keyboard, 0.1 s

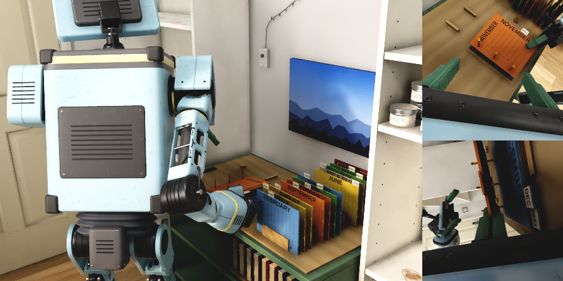R 43 753 1494, -16 16 97, 10 98 -15, 3. L -34 641 1678, 63 70 -35, -48 -1 -88, 110. Base. Camera 817, -1 34 94, 100 4 0

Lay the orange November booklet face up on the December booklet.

R> k1 z15
